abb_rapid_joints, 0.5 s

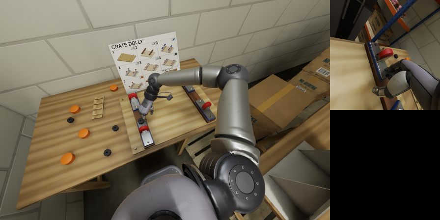R joints 104 43 60 99 -43 -60 -86, 422 -60 68, 0 0 -100, -49 87 0, 23, tips 13 13 104, 13 61 105, 6 36 62, -8 34 55. Torso joints 734. Base. Head -23 57. Camera 115 -30 593, 50 -21 -84, -39 -92 0
MoveAbsJ [103.9,43.5,60.5,98.9,-42.6,-60.3,-85.8], vmax, fine, tool0;
g_MoveTo 22.9;
Set_thumb [12.9,12.9,104.5];
Set_index [13.1,60.6,105.1];
Set_middle [5.7,36.1,61.9];
Set_ring [-8.1,33.6,55.2];
Set_torso [734.2];
Set_base [0.0,0.0,0.0];
Set_head [-22.8,57.3];

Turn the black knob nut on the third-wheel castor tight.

MoveAbsJ [103.4,38.4,61.2,99.8,-42.9,-56.5,-81.5], vmax, fine, tool0;
g_MoveTo 26.0;
Set_thumb [13.1,12.8,104.5];
Set_index [13.9,67.7,105.1];
Set_middle [5.7,36.5,61.5];
Set_ring [-8.1,33.6,55.3];
Set_base [-0.2,-0.1,0.0];
